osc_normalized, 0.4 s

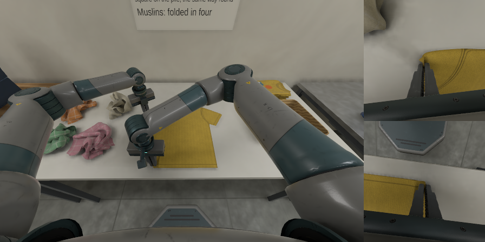R 365 133 14, 0 0 -100, 1 100 0, 5. L 670 215 14, 1 -1 -100, 53 -85 1, 4. Base. Head 0 49. Camera 133 2 576, 66 0 -75, 0 -100 0

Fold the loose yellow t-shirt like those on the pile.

[0.001, -0.010, 0.031, 0.014, 0.000, 0.001, 0.89, 0.003, -0.016, 0.069, 0.027, 0.002, -0.044, 0.99, 0.000, 0.000, 0.000, 0.000, 0.000]
